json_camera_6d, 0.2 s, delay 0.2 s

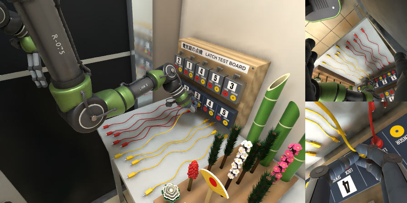R 196 19 808, 59 30 75, -22 -83 51, 0, tips 0 -4 143, 12 8 147, -12 5 145. L -349 -109 616, 21 75 62, 21 -66 72, 126, tips 0 75 145, 12 -74 147, -12 -74 147. Base. Camera 1370, 0 -83 -56
{"right": {"position": [0.196, 0.019, 0.808], "rotation": [-0.777, 0.465, 0.424, -0.218, -0.831, 0.511], "gripper": 0.000, "thumb": [0.000, -0.004, 0.143], "index": [0.012, 0.008, 0.147], "middle": [-0.012, 0.005, 0.145]}, "left": {"position": [-0.349, -0.109, 0.616], "rotation": [-0.954, 0.023, 0.299, 0.210, -0.658, 0.723], "gripper": 0.126, "thumb": [0.000, 0.075, 0.145], "index": [0.012, -0.074, 0.147], "middle": [-0.012, -0.074, 0.147]}, "base": [0.000, 0.000, 0.000]}

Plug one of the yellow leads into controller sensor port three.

{"right": {"position": [0.202, 0.016, 0.811], "rotation": [-0.771, 0.466, 0.434, -0.219, -0.834, 0.507], "gripper": 0.000, "thumb": [0.000, 0.013, 0.134], "index": [0.012, -0.010, 0.138], "middle": [-0.012, -0.009, 0.138]}, "left": {"position": [-0.346, -0.109, 0.617], "rotation": [-0.954, 0.022, 0.298, 0.211, -0.657, 0.724], "gripper": 0.126, "thumb": [0.000, 0.075, 0.145], "index": [0.012, -0.074, 0.147], "middle": [-0.012, -0.074, 0.147]}, "base": [0.000, 0.000, 0.000]}
